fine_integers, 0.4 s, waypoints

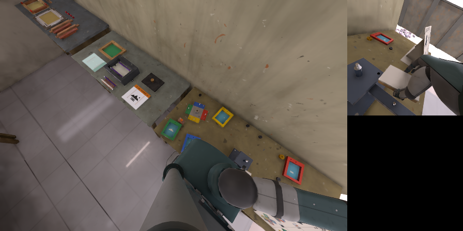R 217 -236 950, 29 3 -96, 12 -99 1, 35, tips 15 12 124, 16 78 125, 6 45 63. Base. Camera -18 210 1850, 27 24 -93, 66 -75 0
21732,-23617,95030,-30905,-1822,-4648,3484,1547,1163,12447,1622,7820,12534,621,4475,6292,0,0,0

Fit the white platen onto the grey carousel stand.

17114,-19987,92674,-31114,-177,-4716,1969,1813,3965,11944,1841,5146,11920,622,4477,6283,-1,0,1
